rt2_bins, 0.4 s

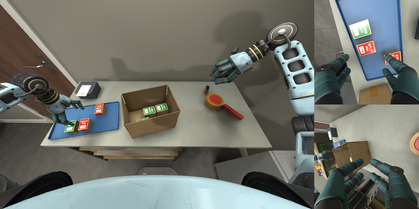R 510 -272 284, 0 62 -79, 0 -79 -62, 14, tips 19 -15 131, 19 15 131, -19 15 131, -19 -15 131. L 388 427 143, 0 -1 -100, 99 -12 0, 78, tips 19 47 131, 19 -47 131, -19 -47 131, -19 47 131. Base. Head 0 55. Camera 125 1 617, 57 0 -82, 0 -100 0

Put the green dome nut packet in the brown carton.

0 128 128 128 128 128 128 223 128 128 128 128 128 128 128 128 128 128 128 128 122 170 108 127 129 165 75 128 128 128 128 128 128 128 128 128 128 128 128 128 128 128 128 128
